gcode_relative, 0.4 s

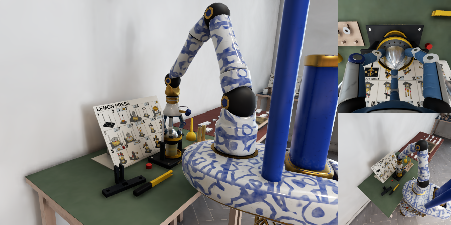R 370 -176 132, -2 0 -100, 71 71 -1, 49, tips 0 -32 146, 29 17 146, -28 16 146. Base. Camera -20 778 493, 38 -89 -24, -92 -40 2

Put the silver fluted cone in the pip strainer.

G91 G1 X0.1 Y-0.1 Z6.1 A0.0 B0.0 C0.0 S53.4
M100 (thumb) 0.0 -11.9 3.1
M100 (index) 14.8 8.5 4.7
M100 (middle) -15.0 8.8 4.8
